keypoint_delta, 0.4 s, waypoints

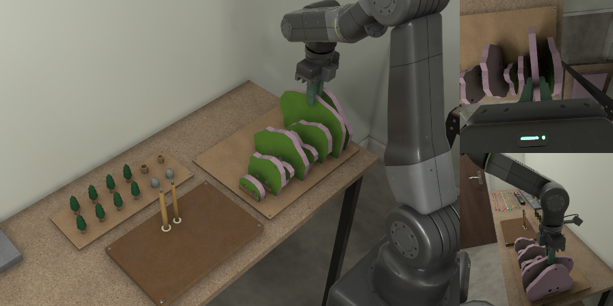R 208 830 1089, 0 100 0, 72 0 69, 12. Base. Camera 972, 0 68 73, 100 1 0

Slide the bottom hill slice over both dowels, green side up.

R500500500503501504497501498 B500500500
